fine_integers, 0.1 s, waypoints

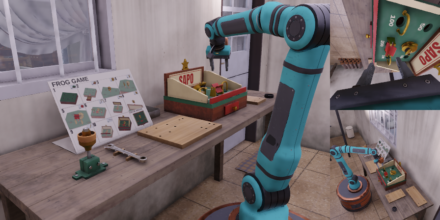R 539 148 1029, 49 -12 -86, 24 97 0, 60. Base. Camera -898 235 1224, 95 13 -28, 13 -99 -3
53949,14845,102908,3155,25984,-892,6039,0,0,0

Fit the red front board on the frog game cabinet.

53871,15440,104508,2358,26067,-682,6039,-11,5,-1
